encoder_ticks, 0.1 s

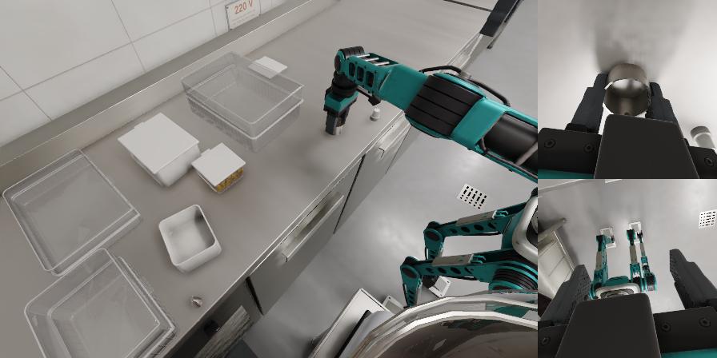R joints 132 33 -98 98 -53 100 -113, 380 -115 303, 0 0 -100, 0 -100 0, 94. L joints 99 9 -124 51 -62 72 -146, 595 114 23, 0 0 -100, 0 -100 0, 47. Torso joints 206. Camera 311 676 589, 42 -40 -81, -72 -69 -4
3546,2419,937,3167,1444,3184,758,94,3177,2153,642,2624,1347,2868,390,47,206

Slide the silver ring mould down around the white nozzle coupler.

3546,2419,937,3167,1444,3184,758,94,3184,2155,645,2627,1348,2874,391,38,206
